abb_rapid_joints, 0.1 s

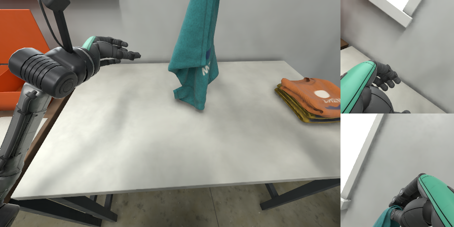R joints 96 58 -48 111 54 -41 51, 606 -142 476, 69 51 -52, 58 6 81, 0, tips 16 39 125, 21 53 126, 4 49 126, -13 47 121, -27 49 110. L joints 40 29 -23 130 15 -70 105, 577 78 241, 55 -76 -34, -81 -58 1, 53, tips 15 -13 124, 21 -80 125, 4 -81 125, -13 -81 122, -28 -83 109. Torso joints 180. Base. Head -4 36. Camera 176 -6 422, 67 -6 -74, -7 -100 1
T_ROB_R: MoveAbsJ [95.8,58.1,-47.8,110.5,54.5,-41.0,51.1], vmax, fine, tool0;
T_ROB_R: g_MoveTo 0.0;
T_ROB_R: Set_thumb [15.9,38.9,125.0];
T_ROB_R: Set_index [21.4,52.9,126.4];
T_ROB_R: Set_middle [4.1,49.2,126.1];
T_ROB_R: Set_ring [-12.8,46.8,121.4];
T_ROB_R: Set_little [-27.1,48.8,109.6];
T_ROB_L: MoveAbsJ [40.3,28.6,-22.5,130.0,15.5,-70.2,105.4], vmax, fine, tool0;
T_ROB_L: g_MoveTo 52.7;
T_ROB_L: Set_thumb [15.1,-12.7,124.0];
T_ROB_L: Set_index [20.9,-80.3,125.2];
T_ROB_L: Set_middle [3.6,-80.5,125.2];
T_ROB_L: Set_ring [-12.7,-81.0,121.6];
T_ROB_L: Set_little [-28.0,-82.5,109.4];
Set_torso [180.3];
Set_base [0.0,0.0,0.0];
Set_head [-3.9,36.1];

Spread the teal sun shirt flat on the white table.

T_ROB_R: MoveAbsJ [95.8,57.6,-47.8,111.0,52.1,-41.9,52.5], vmax, fine, tool0;
T_ROB_R: Set_thumb [17.4,64.4,114.2];
T_ROB_R: Set_index [19.7,37.3,120.0];
T_ROB_R: Set_middle [4.8,42.9,122.5];
T_ROB_R: Set_little [-27.0,48.7,109.6];
T_ROB_L: MoveAbsJ [40.0,28.5,-22.7,130.3,14.5,-70.4,105.8], vmax, fine, tool0;
T_ROB_L: g_MoveTo 52.6;
T_ROB_L: Set_thumb [15.1,-12.8,124.0];
T_ROB_L: Set_middle [3.6,-80.6,125.2];
T_ROB_L: Set_ring [-12.6,-81.3,121.3];
T_ROB_L: Set_little [-27.9,-82.6,109.3];
Set_base [0.0,0.2,0.0];
